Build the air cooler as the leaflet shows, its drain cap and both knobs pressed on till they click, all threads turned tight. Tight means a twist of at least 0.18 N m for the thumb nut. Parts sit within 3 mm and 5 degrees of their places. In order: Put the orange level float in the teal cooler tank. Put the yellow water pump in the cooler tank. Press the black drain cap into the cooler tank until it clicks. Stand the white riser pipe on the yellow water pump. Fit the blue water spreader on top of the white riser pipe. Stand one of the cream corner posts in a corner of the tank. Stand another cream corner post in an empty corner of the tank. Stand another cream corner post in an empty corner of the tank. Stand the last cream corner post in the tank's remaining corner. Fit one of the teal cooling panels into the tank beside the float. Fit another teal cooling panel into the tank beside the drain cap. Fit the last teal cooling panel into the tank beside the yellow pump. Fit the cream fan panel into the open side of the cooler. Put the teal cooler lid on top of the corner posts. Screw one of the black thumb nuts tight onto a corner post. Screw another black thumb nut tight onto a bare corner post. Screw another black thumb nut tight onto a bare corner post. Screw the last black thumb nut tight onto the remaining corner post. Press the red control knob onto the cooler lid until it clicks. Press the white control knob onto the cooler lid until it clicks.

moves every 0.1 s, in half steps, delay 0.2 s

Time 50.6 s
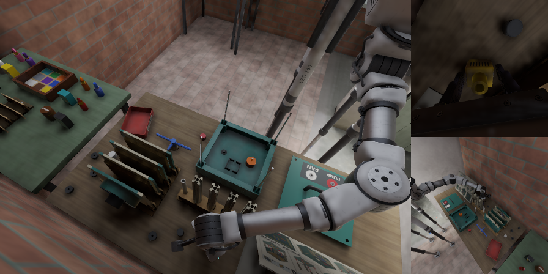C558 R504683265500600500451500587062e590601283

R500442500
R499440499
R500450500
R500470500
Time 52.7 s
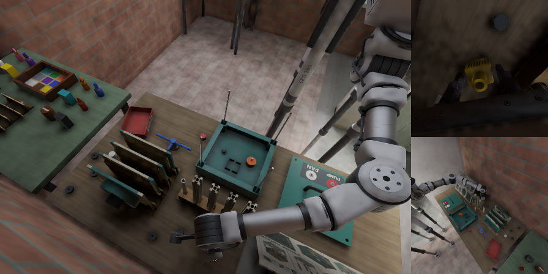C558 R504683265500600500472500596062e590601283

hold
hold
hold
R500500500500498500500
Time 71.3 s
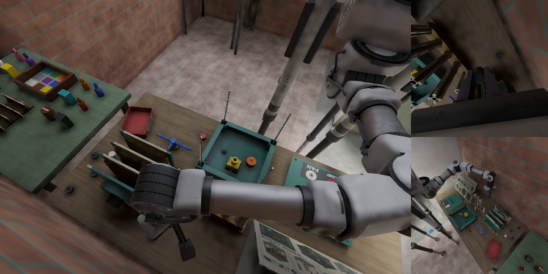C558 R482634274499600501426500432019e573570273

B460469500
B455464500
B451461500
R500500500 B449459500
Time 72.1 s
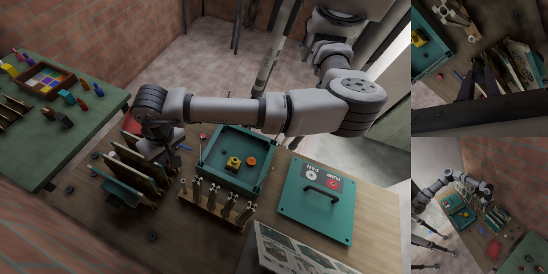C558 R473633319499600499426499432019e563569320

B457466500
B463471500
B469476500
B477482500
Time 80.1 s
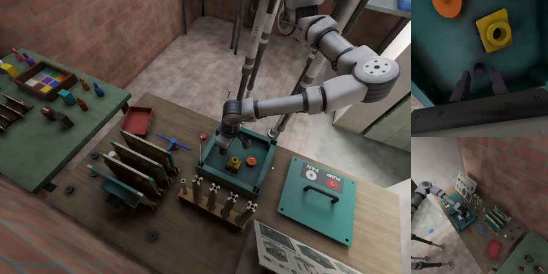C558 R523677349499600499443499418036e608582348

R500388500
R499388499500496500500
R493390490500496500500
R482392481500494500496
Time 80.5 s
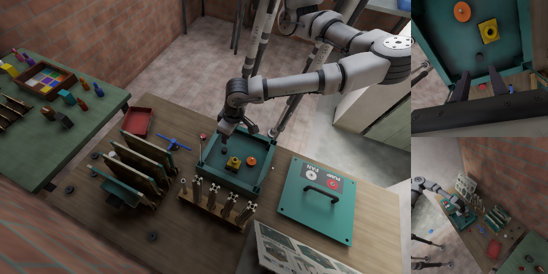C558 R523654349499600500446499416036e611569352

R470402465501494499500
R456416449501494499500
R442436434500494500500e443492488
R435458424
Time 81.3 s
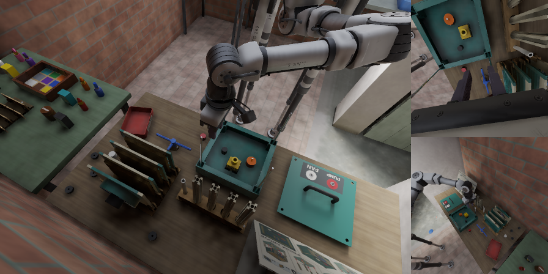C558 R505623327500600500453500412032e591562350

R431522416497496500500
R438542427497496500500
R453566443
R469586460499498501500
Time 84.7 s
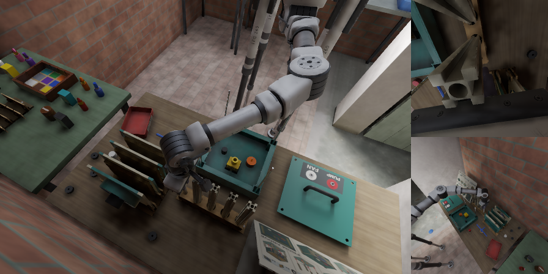C558 R485654303499600500458499409013e564583347

R501418501500526500500
R503412503500540500500
R515418511500550500500
R532434520500552500500
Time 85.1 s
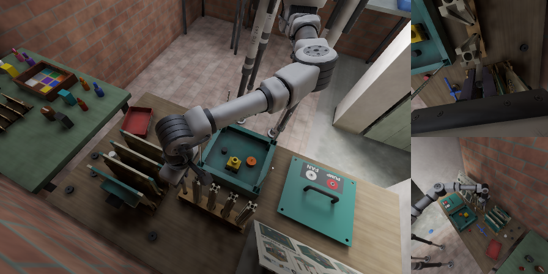C558 R485639303499600499446499416013e565575348

R555454534500554500500
R570470544500554500500
R583480552501554499500
R588484555501556499500e605488505
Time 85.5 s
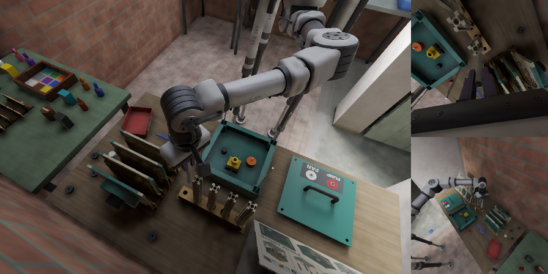C558 R493626308499600499419499442013e579568348

R590484556503556500500
R588486558503556500500
R585490555500556500500
R580498552500556500500
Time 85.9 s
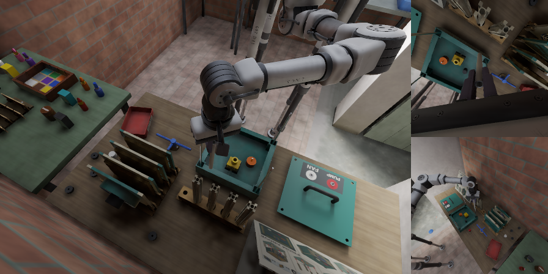C558 R511622320499600499402499478013e600565350

R567516544501556499500
R554534535501556499500
R534552523501554499500
R523562514503548500500
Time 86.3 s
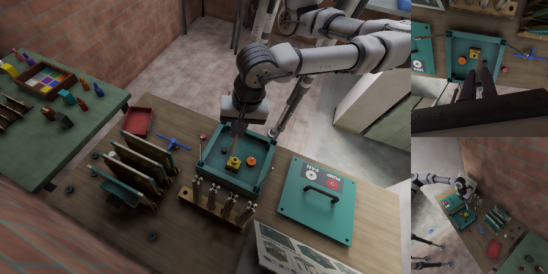C558 R527624330500600499402500519013e616567354

R511558506501538501500
R504544502500526500500
R500522500
R499508501500504500500
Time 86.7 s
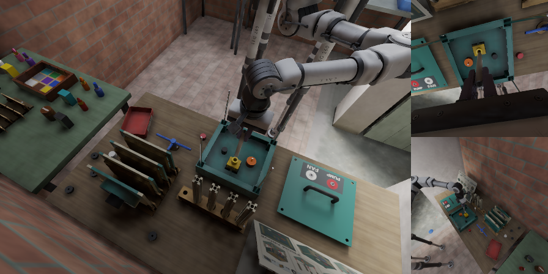C558 R531636333500600500414500551013e620574354

hold
hold
hold
R500504500
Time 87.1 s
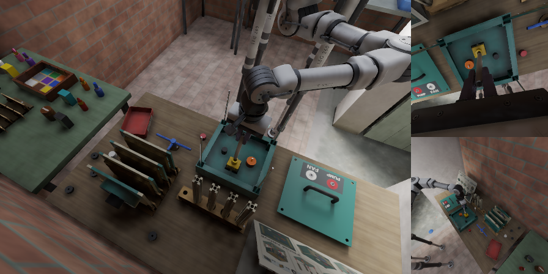C558 R531637333500600500415500552013e619575354

R500508497
R499510499
R500510500
R501512501
R500512500
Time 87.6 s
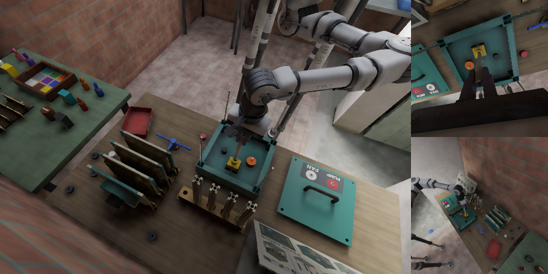C558 R531639332500600500415500552013e619576353

R500512500
R500512500
R500512500
R500512500
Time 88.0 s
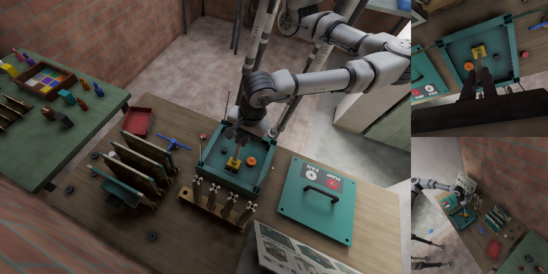C558 R531641332500600500415500552013e619577353

R500514500
R500516500501500499500
R500518500
R500520500
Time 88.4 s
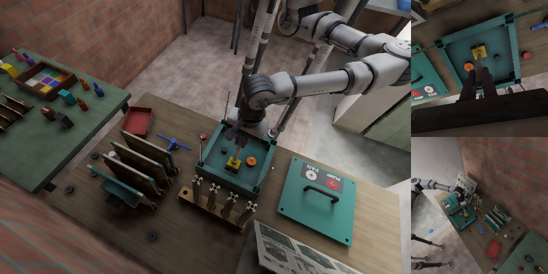C558 R531643332500600499415500552013e619578353

R500520500500500500500
R500520500
R500518500
R500516500
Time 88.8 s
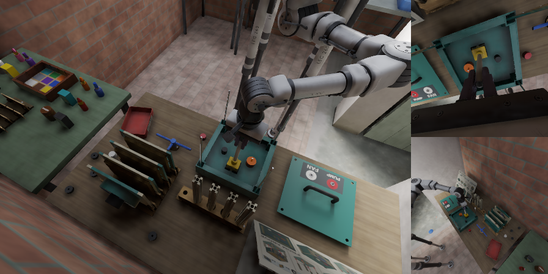C558 R531645332500600499415501552013e619579353

R500516500
R500516500
R500514500
R500518500
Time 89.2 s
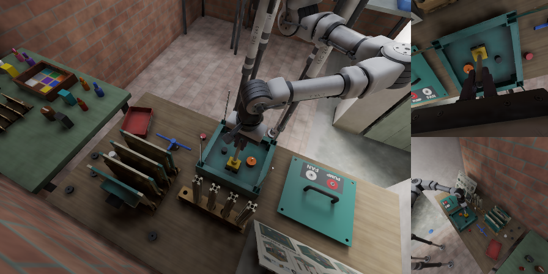C558 R531647332500600499415501552013e619579353

R500520500
R500522500
hold
hold
R499502499
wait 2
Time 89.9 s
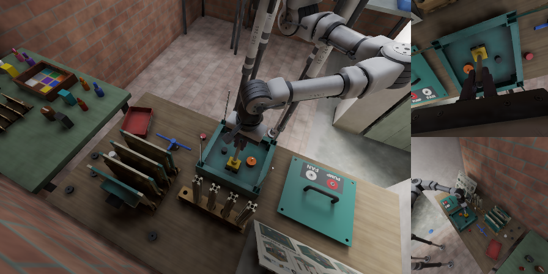C558 R531647332501600499415501552013e619579353

hold
hold
R500500500500500500500
hold
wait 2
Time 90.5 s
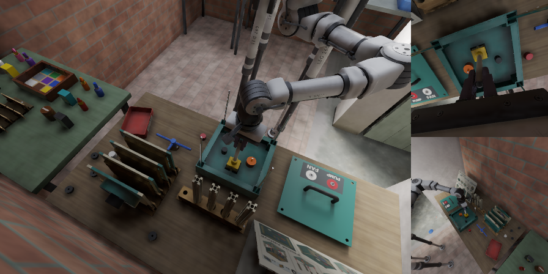C558 R531647332501600499415501552013e619579352

R500500500500500500515
hold
hold
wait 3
R500498500
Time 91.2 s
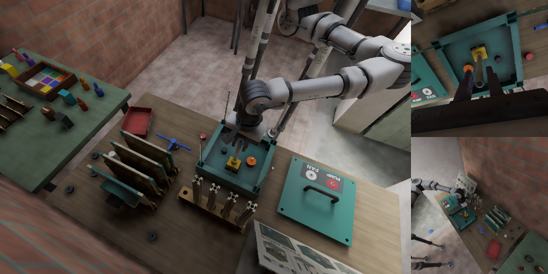C558 R531647332501600499415501552028e619579352

R500482500
R501462501
R501434501500500503500
R500414503
R490414504500504500500
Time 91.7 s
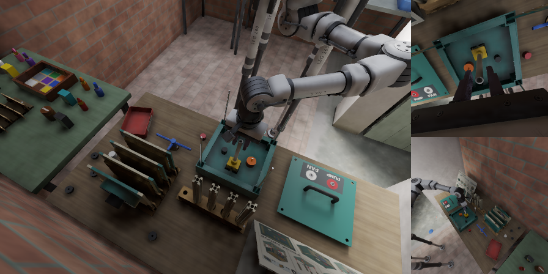C558 R531642333501600499415501552028e619575353

R477430507500510500540
R453456516500518500540
R430478524500528500540
R408494533501536499540
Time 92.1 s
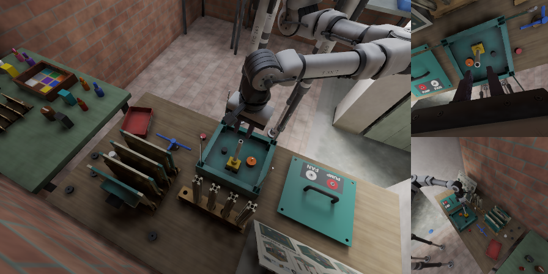C558 R528625334499600499417500556028e615568354

R397500535500540500540
R392500536500542500528
R394500535500544500500
R397506535500544500500
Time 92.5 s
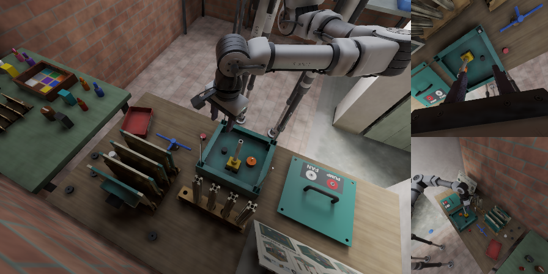C558 R508624340500600499435500576064e596568348

R399512535500544500500
R407522531500544503500
R418534526500546503500
R434548523500546500500
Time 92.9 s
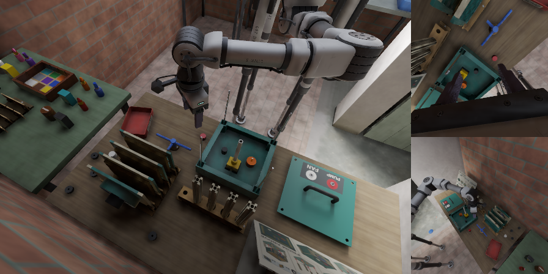C558 R486625348500600500462500593070e575571347

R442558520500544500500
R454572515499544501500
R466582510500544503500
R478596506501544501500
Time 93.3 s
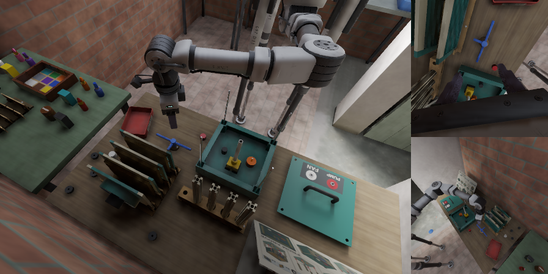C558 R472636352500600500494500600070e562578348

R490604504500544500500
R496606501499542501500
R499598501499538501500
R500578500500530500500
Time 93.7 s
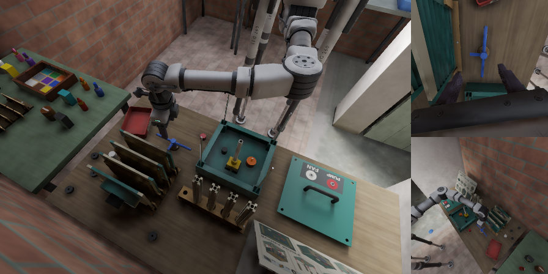C558 R468659353500600499530501595070e559590348

R500556500500520500500
R500530500500510500500e499524501
hold
hold
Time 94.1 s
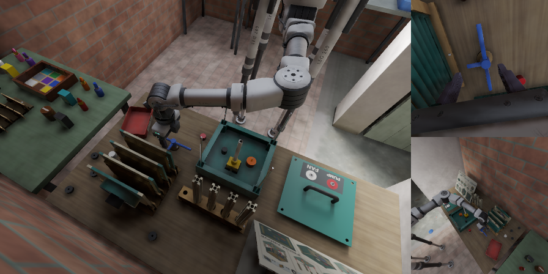C558 R468671353500600499544501590070e558597348

R501498499
hold
hold
R499512499
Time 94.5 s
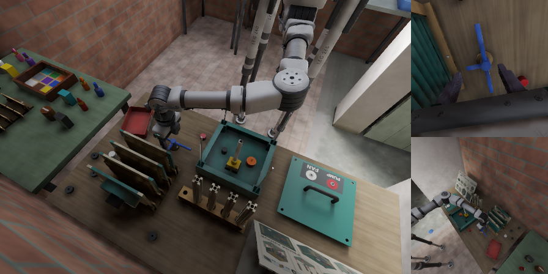C558 R469671353500600499545501589070e558597348

R499524499
R499538499
R499542499
R500538500
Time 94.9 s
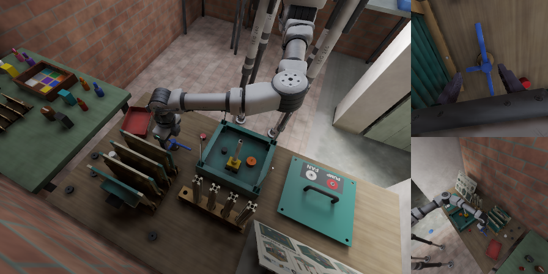C558 R468676353500600499545501589070e557599349

R500528500
R500516500
R500508500501500501478
R500504500
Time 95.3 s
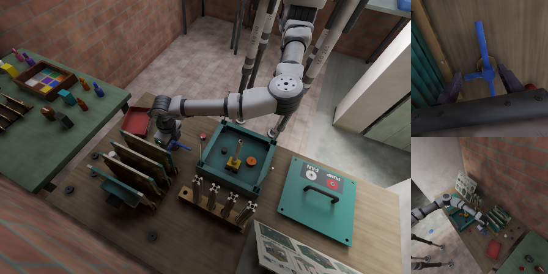C558 R468682353500600499545501589070e557603349

hold
hold
hold
hold
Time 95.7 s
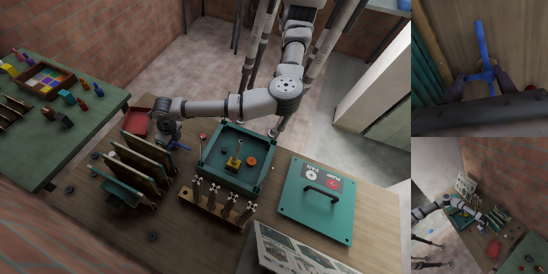C558 R468683353499600500545500589054e557603349

hold
R500480500500500500490
R500456500
R500426500
R500406500
R500392500
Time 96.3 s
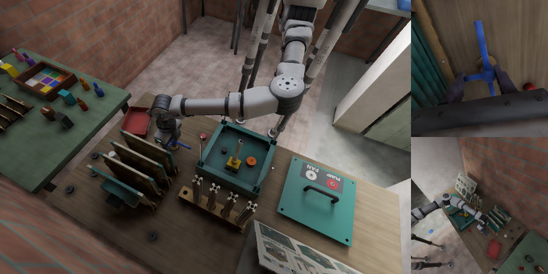C558 R468677353499600500545500589054e558599348

R501388499
R506386497
R513388496
R527394488
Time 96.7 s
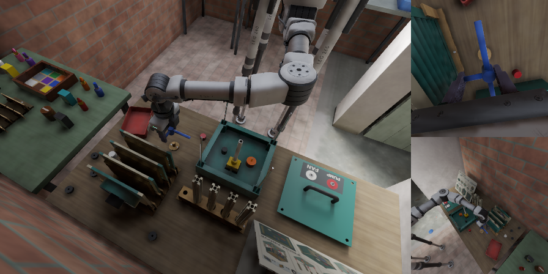C558 R468654353499600500545501589054e560586348

R548402481
R569418472
R585436466
R594454460
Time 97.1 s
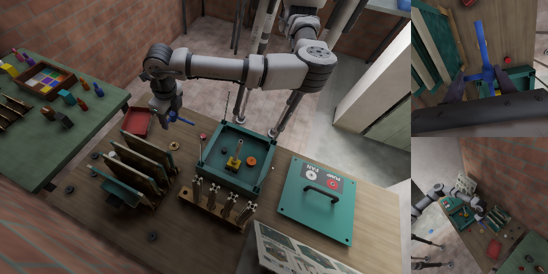C558 R476632350499600500545501589054e570576347

R599466460
R601470459e596496501
R602472458
R602472458
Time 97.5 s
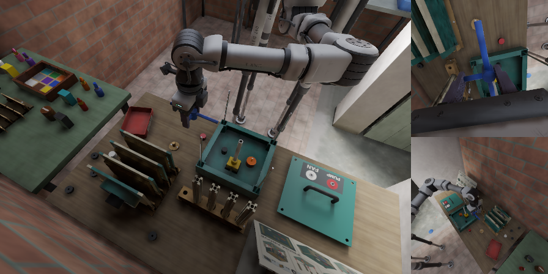C558 R496623342499600500545501589054e590572347

R601476459499500499500
R594490463
R584512467
R561542474
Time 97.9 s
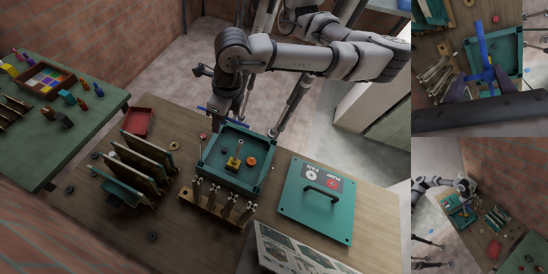C558 R517618334499600499545501589054e608572350

R539562483
R517562492
R509550498
R500528500
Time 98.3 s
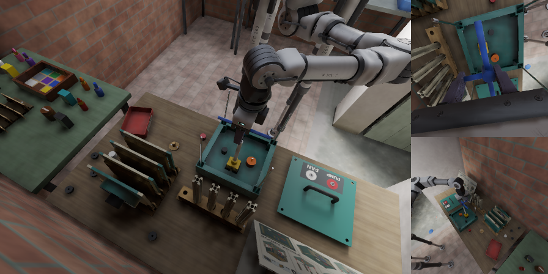C558 R529627329500600499545501589054e617578352

hold
hold
hold
R500502500
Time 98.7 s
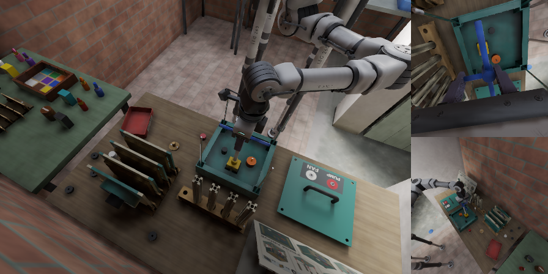C558 R529632329500600499545501589054e617579352

R500506500
R499508501
R499510501
R500512500
R500512500
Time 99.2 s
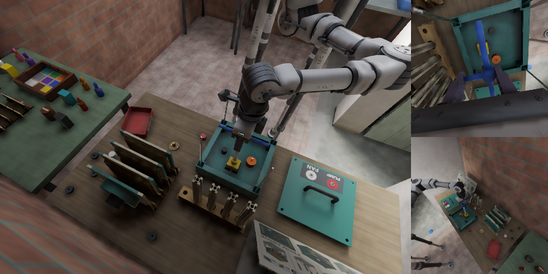C558 R529633329500600499545501589054e617580352

R500512500
R500512500
R500512500
R500512500
